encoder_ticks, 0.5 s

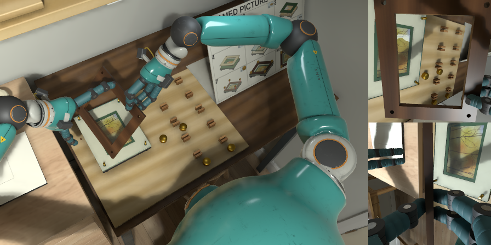R joints 108 59 -65 105 117 -59 151, 464 32 1010, -7 67 -74, 8 -74 -67, 2, tips 0 -10 145, 12 9 146, -12 8 146. L joints 102 83 -70 109 -51 54 -45, 502 125 993, 8 -70 -71, 7 -71 70, 126, tips 0 99 128, 12 -99 131, -12 -98 132. Torso joints 407. Base. Camera 63 218 1728, 36 -34 -87, -54 -83 10
3273,2720,1307,3248,3375,1379,3766,2,0,-10,145,12,9,146,-12,8,146,3205,2997,1251,3284,1464,2657,1539,126,0,99,128,12,-99,131,-12,-98,132,407,0,0,2048

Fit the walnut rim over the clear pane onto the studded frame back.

3273,2720,1307,3249,3375,1380,3766,0,0,14,131,12,-10,136,-12,-12,136,3180,2938,1243,3258,1462,2632,1534,126,0,99,128,12,-99,131,-12,-99,131,407,0,0,2048
